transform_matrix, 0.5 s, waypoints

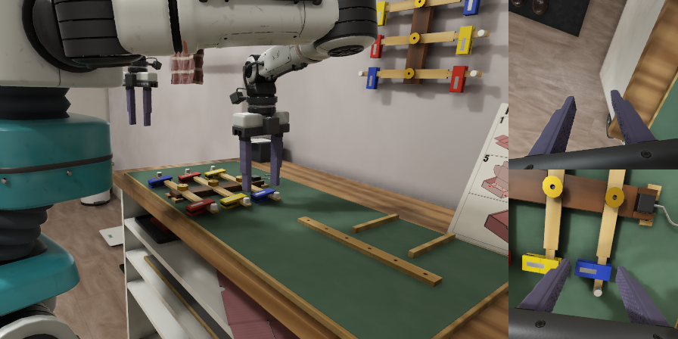R 459 -177 56, 5 -1 -100, 97 -26 5, 72. L 522 411 140, 0 0 -100, 24 -97 0, 54. Base. Camera -180 -663 279, 76 61 -23, 63 -78 4
right matrix: 0.255 0.965 0.051 0.459 0.967 -0.255 -0.011 -0.177 0.002 0.052 -0.999 0.056; gripper: 0.072
left matrix: 0.970 0.244 0.003 0.522 0.244 -0.970 -0.003 0.411 0.002 0.004 -1.000 0.140; gripper: 0.054
base: 0.000 0.000 0.000

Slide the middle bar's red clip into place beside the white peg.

right matrix: 0.254 0.966 0.050 0.447 0.967 -0.253 -0.013 -0.050 0.000 0.052 -0.999 0.075
left matrix: 0.970 0.244 0.003 0.523 0.244 -0.970 -0.004 0.412 0.002 0.005 -1.000 0.140
